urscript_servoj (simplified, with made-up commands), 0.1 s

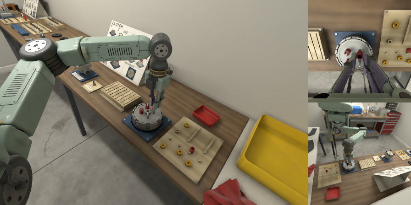R joints -63 102 81 100 77 97 -48, 715 97 119, 0 0 -100, 14 -99 0, 16. Torso joints 617. Base. Camera 378 -246 547, 52 54 -66, 76 -64 8
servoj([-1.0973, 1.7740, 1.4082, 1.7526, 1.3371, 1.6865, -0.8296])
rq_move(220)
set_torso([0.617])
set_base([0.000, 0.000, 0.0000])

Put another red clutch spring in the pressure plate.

servoj([-1.0988, 1.7671, 1.4163, 1.7585, 1.3450, 1.6787, -0.8314])
rq_move(229)
